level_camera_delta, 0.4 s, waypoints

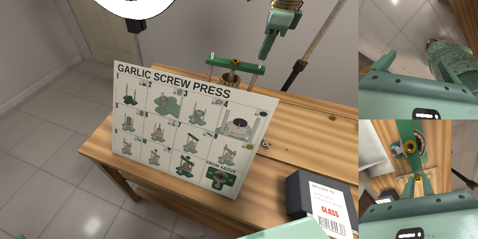R 254 248 457, 0 100 0, 39 -1 92, 21. L -376 647 -62, 0 100 0, 97 0 23, 110. Base. Camera 1303, 0 78 63, 100 0 0

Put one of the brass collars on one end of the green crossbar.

R507512498500500500479 L500500500 B500500500
